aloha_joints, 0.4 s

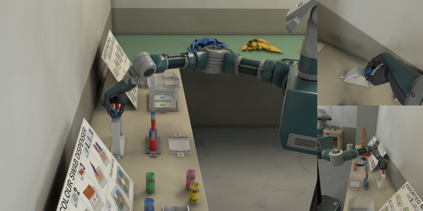R joints 90 14 -81 71 59 -73 49, 692 52 169, 1 0 -100, 99 16 1, 10, tips 15 34 124, 24 59 126, 6 59 125, -10 41 65, -21 40 59. Torso joints 620. Base. Camera 134 1177 854, 29 -84 -46, -94 -33 1
[1.563, 0.251, -1.413, 1.239, 1.023, -1.275, 0.861, 0.10, 0.015, 0.034, 0.124, 0.024, 0.059, 0.126, 0.006, 0.059, 0.125, -0.010, 0.041, 0.065, -0.021, 0.040, 0.059, 0.620, 0.000, 0.000, 0.000]

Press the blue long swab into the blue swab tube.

[1.628, 0.235, -1.367, 1.210, 1.069, -1.341, 0.818, 0.00, 0.017, 0.052, 0.118, 0.022, 0.049, 0.123, 0.006, 0.051, 0.122, -0.010, 0.041, 0.061, -0.020, 0.041, 0.054, 0.620, 0.000, 0.000, 0.000]
